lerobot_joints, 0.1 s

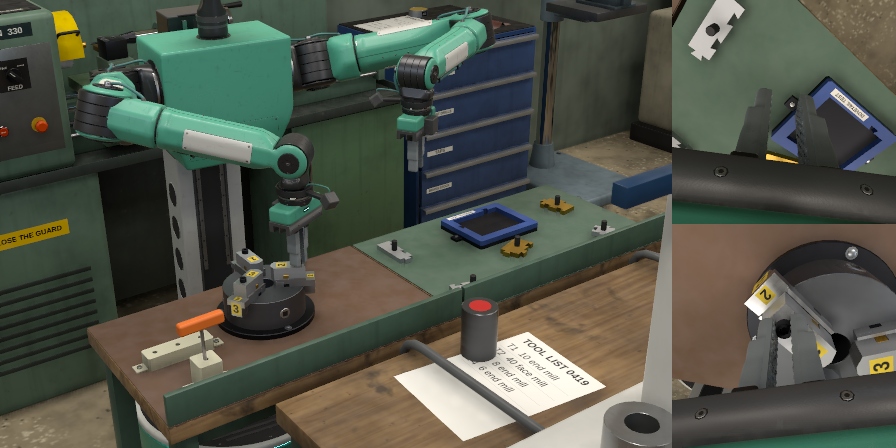R joints 103 19 -109 77 -75 78 23, 681 -79 122, 1 1 -100, 52 -85 0, 12. L joints 113 60 -106 117 -78 89 -88, 501 293 183, -1 0 -100, -59 81 0, 20. Torso joints 638. Camera 2175 -732 937, -82 40 -42, 45 89 -3
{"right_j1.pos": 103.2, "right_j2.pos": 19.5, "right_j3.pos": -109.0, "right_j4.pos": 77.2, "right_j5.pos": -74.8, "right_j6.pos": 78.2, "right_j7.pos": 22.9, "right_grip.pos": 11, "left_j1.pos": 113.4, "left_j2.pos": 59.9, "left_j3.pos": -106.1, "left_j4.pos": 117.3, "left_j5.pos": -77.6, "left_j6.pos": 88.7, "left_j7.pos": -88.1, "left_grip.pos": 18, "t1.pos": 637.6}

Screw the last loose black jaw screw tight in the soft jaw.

{"right_j1.pos": 104.6, "right_j2.pos": 18.9, "right_j3.pos": -111.5, "right_j4.pos": 76.9, "right_j5.pos": -72.5, "right_j6.pos": 77.0, "right_j7.pos": 53.1, "right_grip.pos": 7, "left_j1.pos": 113.4, "left_j2.pos": 59.9, "left_j3.pos": -106.2, "left_j4.pos": 117.3, "left_j5.pos": -77.7, "left_j6.pos": 88.6, "left_j7.pos": -88.1, "left_grip.pos": 18, "t1.pos": 638.1}
